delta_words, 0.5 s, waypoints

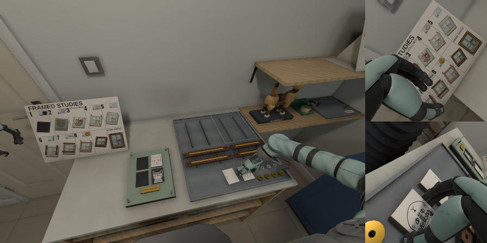R 312 648 322, 0 100 -1, -97 0 -25, 54, tips 13 5 105, 20 73 106, 5 72 105. L -525 356 258, 0 100 0, -5 0 -100, 30, tips 12 -18 104, 17 -61 105, 4 -61 105. Base. Head -12 42. Camera 668, 0 69 72, 100 0 0

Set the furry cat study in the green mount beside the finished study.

R up 25 close 18t501515499i499492500m500492499 L right 0 open 1t500500500i500500500m500500500 B500500500
